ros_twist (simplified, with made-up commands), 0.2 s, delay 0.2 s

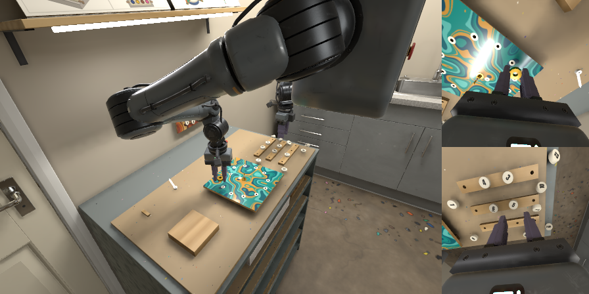R 282 -342 104, 0 0 -100, 1 -100 0, 36. L 349 80 92, 1 -1 -100, 89 46 0, 25. Base. Camera -86 584 633, 55 -66 -52, -79 -61 -7

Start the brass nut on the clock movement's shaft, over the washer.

right_twist: {linear: {x: 0.000, y: 0.000, z: 0.000}, angular: {x: 0.00, y: 0.00, z: 0.00}}
right_gripper: {position: 0.036}
left_twist: {linear: {x: -0.105, y: -0.158, z: 0.034}, angular: {x: 0.01, y: -0.03, z: 1.39}}
left_gripper: {position: 0.000}
cmd_vel: {linear: {x: 0.000, y: 0.000}, angular: {z: 0.00}}
